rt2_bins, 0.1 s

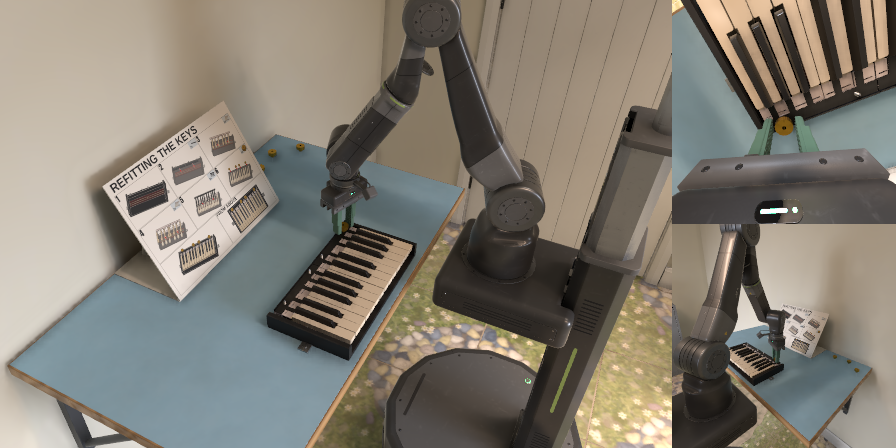R 426 61 61, 0 0 -100, 32 95 0, 31. Base. Camera -75 1109 1004, 35 -70 -63, -89 -45 1

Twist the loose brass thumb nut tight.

0 128 128 128 128 128 129 255 128 128 128
